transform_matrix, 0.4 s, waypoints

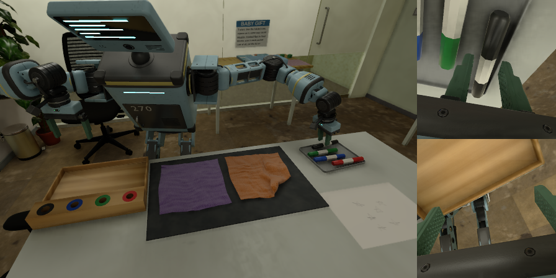R 381 -205 960, 0 -1 -100, -1 -100 1, 110. L 120 800 794, -11 22 -97, -92 -39 1, 32. Base. Camera 976 331 1351, -83 -7 -55, -8 100 -2
right matrix: 1.000 -0.009 0.003 0.381 -0.009 -1.000 -0.011 -0.205 0.003 0.011 -1.000 0.960; gripper: 0.110
left matrix: 0.377 -0.920 -0.107 0.120 -0.893 -0.392 0.223 0.800 -0.247 0.012 -0.969 0.794; gripper: 0.032
base: 0.000 0.000 0.000

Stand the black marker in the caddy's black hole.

left matrix: 0.376 -0.920 -0.107 0.123 -0.893 -0.391 0.223 0.801 -0.247 0.011 -0.969 0.786
